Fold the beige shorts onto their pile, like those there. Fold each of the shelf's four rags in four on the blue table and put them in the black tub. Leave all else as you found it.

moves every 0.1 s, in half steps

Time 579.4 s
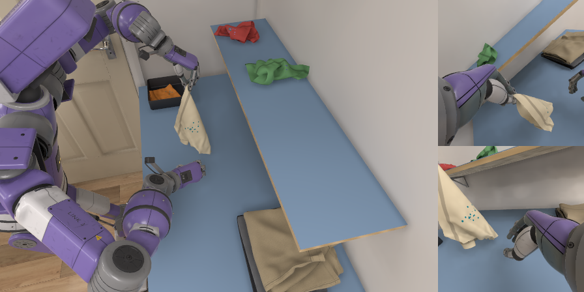C550 R471699397488571570597494522023t515528624i521566625m504566626r487566622e453638289 L472647441500600500400500497000t514459626i523449626m504450626r487453622e401615498

R495494507505506495500 L500500500500480500500
R497494507505506495500 L500500500500480500500
R497494507507506497500 L500500502500478500500
R497494506507506497500 L500500502500478500500
R495494505505506497500 L500498500500478500500
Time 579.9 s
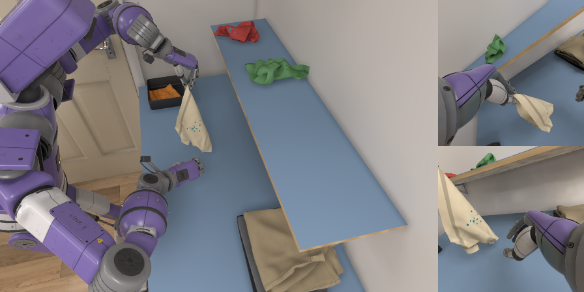C550 R470697398495567574598489516023t515528624i521566625m504566626r487566622e451642289 L472647442500600500403500477000t515459626i523449626m504450626r487453622e405614497

R495494507505506495500 L500498500500478500500e514488492
R497494507507506495500 L500500502502480500500
R497494506507506497500 L500500502502480500500
R495494505505506497500 L500500500500478500500
R497494506505508495500 L500500500500478500500
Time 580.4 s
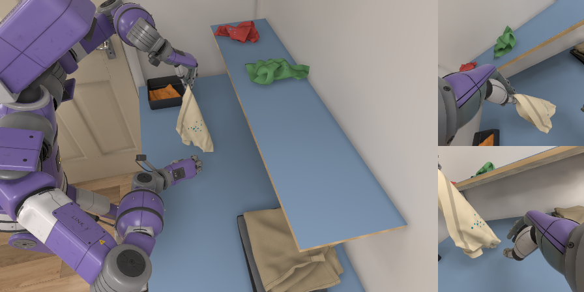C550 R469695400502563577598485510023t515528624i521566625m504566626r487566622e451646290 L472647442500600500410500457000t515459626i523449626m504450626r487453622e409612494

R497494507507506495500 L500500500500480500500
R495494507507506497500 L500500502500480500500
R495494505505506497500 L500500502500478500500
R497494506505506497500e502508511 L500500500500478500500
R497494507505506497500 L498500500502480500500e512482490
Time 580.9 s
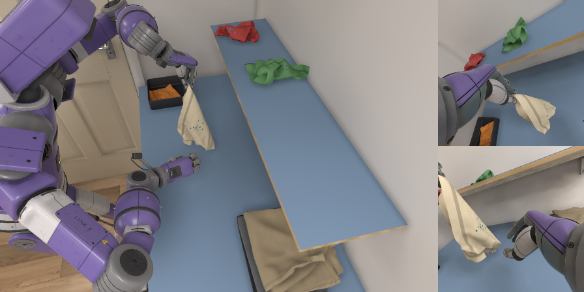C550 R468694402509559580598481503023t515528624i521566625m504566626r487566622e450650292 L472647442500600500420500440000t515458626i523449626m504450626r487453622e413611491

R497494507505506495500 L500502500502480500500e508470491
R495494505507506495500 L500500502500478500500e508472489
R497492506507506495500 L500498502500478502500e508470487
R497494507505506497500 L500500502500480500500e507468487
R497494507505506497500 L500500500500480500500
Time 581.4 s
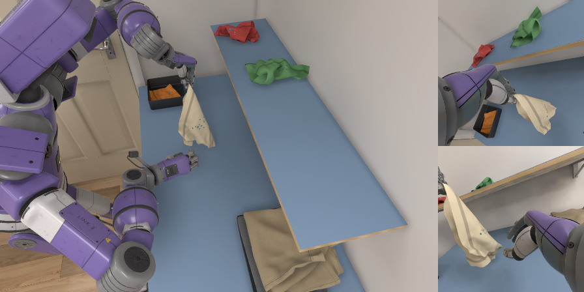C550 R467691404516554583597477496023t515528624i521566625m504566626r487566622e450653295 L472647442500600500433500425000t515459626i523449626m504451626r487453622e415603488

R495498505505506497500 L500500500500482500500e510484488
R497498504505504497500 L500500500500486500500e504482491
R499496504502502498500 L500498500500490500500
R498498502502502500500
R500498502 L500498500500498500500
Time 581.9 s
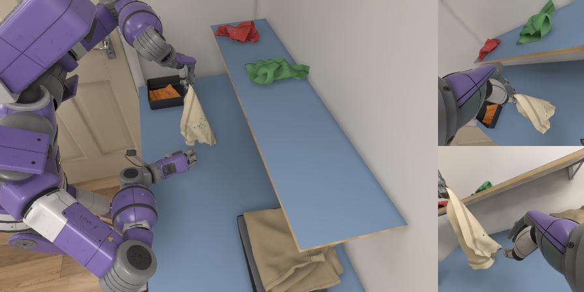C550 R467690405520551584597476492023t515528624i521566625m504566626r487566622e450656297 L472647442500600500443500418000t515459626i523449626m504451626r487453622e417600486

R500502500500500500500
hold
R500500500
hold
hold
hold
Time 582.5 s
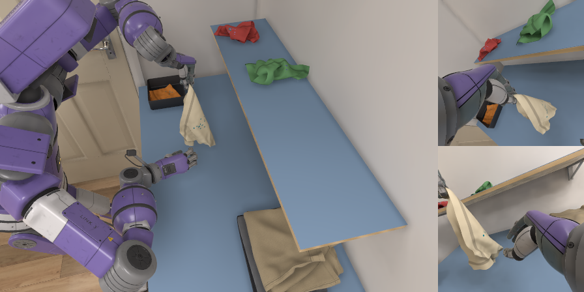C550 R467691405520551584597476492023t515528624i521566625m504566626r487566622e450656297 L472647442500600500443500418000t515459626i523449626m504451626r487453622e417600485

hold
hold
hold
hold
hold
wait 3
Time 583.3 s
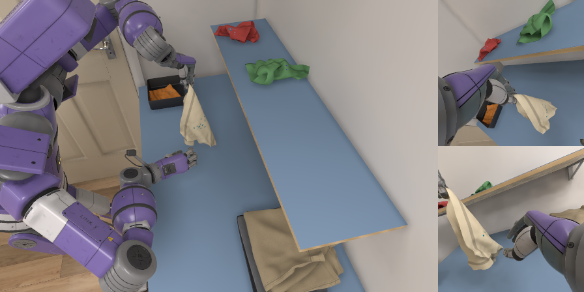C550 R467691405520551584597476492023t515528624i521566625m504566626r487566622e450656297 L472647442500600500443500418000t515459626i523449626m504451626r487453622e417600485

hold
hold
hold
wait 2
R497500506
R492498513500502498500
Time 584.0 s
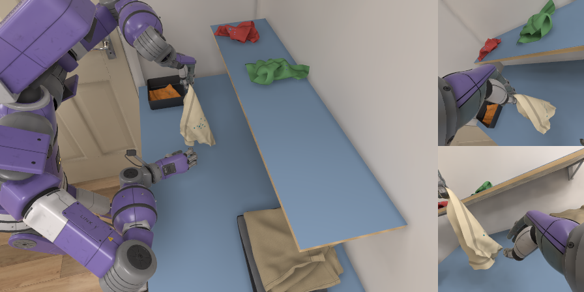C550 R467691406520551584597476492023t515528624i521566625m504566626r487566622e450656297 L472647442500600500443500418000t515459626i523449626m504451626r487453622e417600485

R488498522
R484498530498502498500e510514534
R484498534499502496500e510516543
R483498536501502496500e506520544
R483500536501502496500e504524543
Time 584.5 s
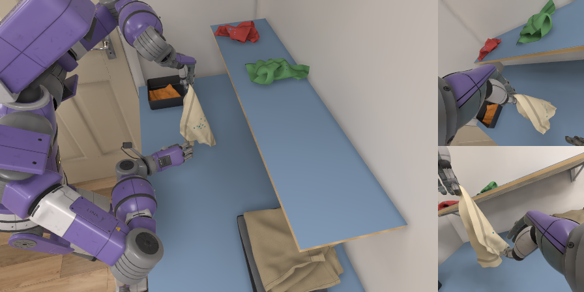C550 R463690413523551583596473490023t515528624i521566625m504566626r487566622e452661307 L472647442500600500443500418000t515459626i523449626m504451626r487453622e417600485

R487500538499502496500e504522545
R491502539498502498500e502520545
R493502539500502498500e500516543
R498510534e501514537
R504516531e500510533
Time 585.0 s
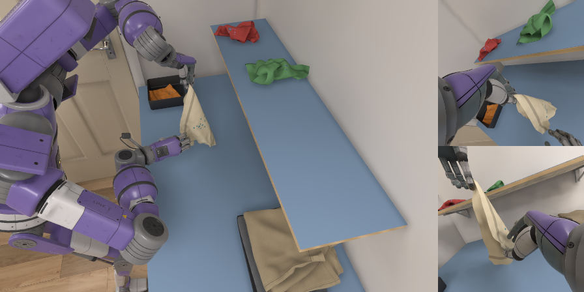C550 R461691424526550583595470489023t515528624i521566625m504566626r487566622e452666319 L472647442500600500443500418000t515459626i523449626m504451626r487453622e417600485

R511520528
R514520525
R509516518
R508510512
R505506507
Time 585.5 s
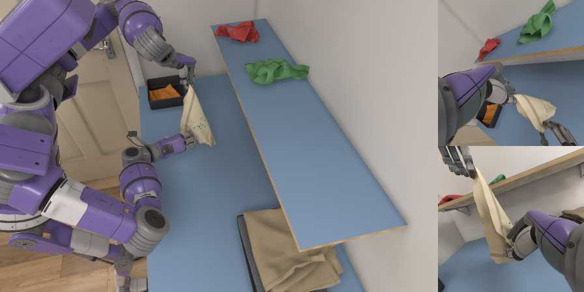C550 R463696430525550583595470489023t515528624i521566625m504566626r487566622e452668324 L472647442500600500443500418000t515459626i523449626m504451626r487453622e417600485

hold
hold
hold
hold
hold
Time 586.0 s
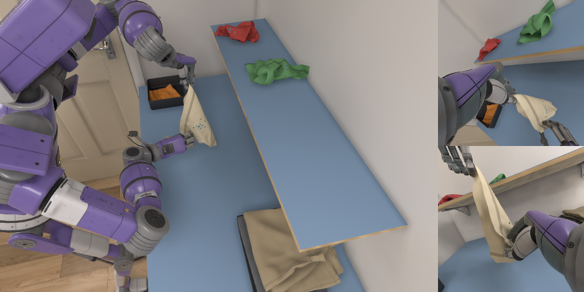C550 R463696430525550583595470489023t515528624i521566625m504566626r487566622e452668324 L472647442500600500443500418000t515459626i523449626m504451626r487453622e417600485

hold
hold
hold
hold
hold
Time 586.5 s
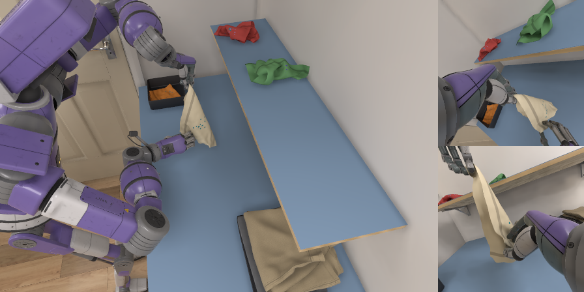C550 R463696430525550583595470489023t515528624i521566625m504566626r487566622e452668324 L472647442500600500443500418000t515459626i523449626m504451626r487453622e417600485

hold
hold
hold
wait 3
Ri500499500m500499500r500499500
Rt500504500i500495500m500494500r500494500
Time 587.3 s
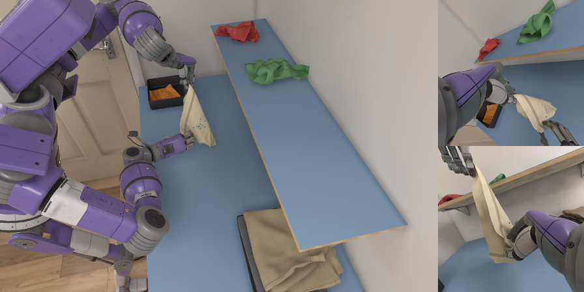C550 R463696430525550583595470489022t515528624i521565625m504565626r487566622e452668324 L472647442500600500443500418000t515459626i523449626m504451626r487453622e417600485

hold
Rt500504500i500495500m500494500r500494500
Rt500504500i500494500m500494500r500494500
Rt500504500m500494500r500494500
Rt500504500i500494499m500494499r500494500
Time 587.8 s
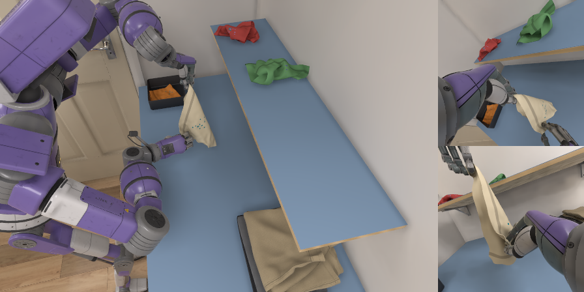C550 R463696430525550583595470489006t515535624i521557626m504555626r487556622e452668324 L472647442500600500443500418000t515459626i523449626m504451626r487453622e417600485

Rt500504500i500494500m500494499r500494500
Rt500504500m500494500r500494500
Rt500504500i500495500m500495500r500494500
Rt500505500i500494499m500496500
Rt500506500
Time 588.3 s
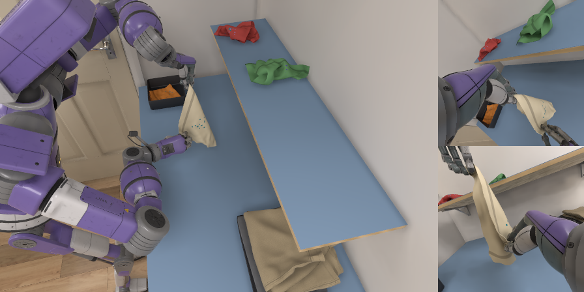C550 R463696430525550583595470489000t515537625i522551626m504549626r487548622e452668324 L472647442500600500443500418000t515459626i523449626m504451626r487453622e417600485

Rt500507499
Rt500507498i499495499m501497499
Rt500508497i499494498
hold
Rm500497498
hold
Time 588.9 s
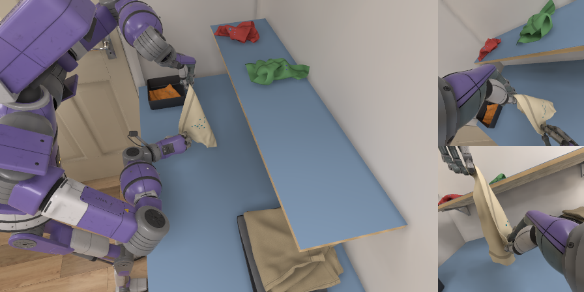C550 R463696430525550583595470489000t515537625i522550626m504548626r487547622e452668324 L472647442500600500443500418000t515459626i523449626m504451626r487453622e417600485

hold
hold
hold
hold
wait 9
R501502494
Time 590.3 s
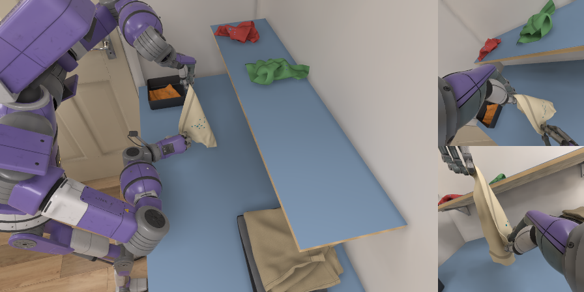C550 R464696430525550583595470489000t515537625i522550626m504548626r487547622e452668324 L472647442500600500443500418000t515459626i523449626m504451626r487453622e417600485

R500504488
R501506482
R500508476
R501510472e500494476
R501510472e500492476
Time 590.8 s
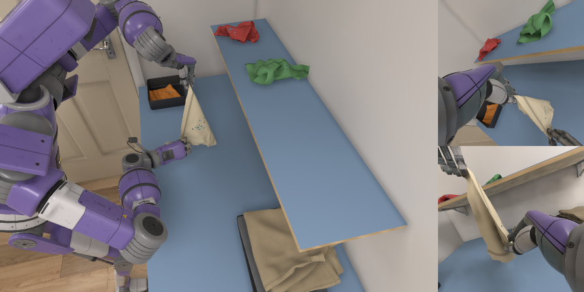C550 R464698424525550583595470489000t515537625i522550626m504548626r487547622e451668319 L472647442500600500443500418000t515459626i523449626m504451626r487453622e417600485

R504512470e497494473
R504512470
R501512472
R501512474
R500510480
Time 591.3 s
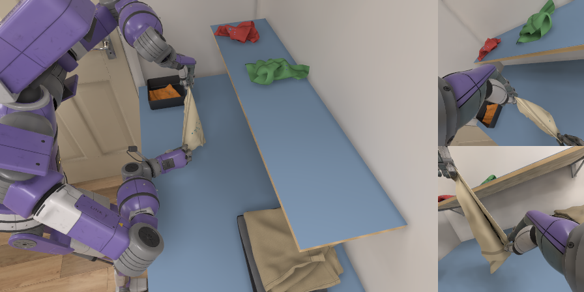C550 R465700417526550583595470489000t516538625i522552626m504548626r487547622e450667312 L472647442500600500443500418000t515459626i523449626m504451626r487453622e417600485

R501510484
R500508492
R499506496
hold
hold
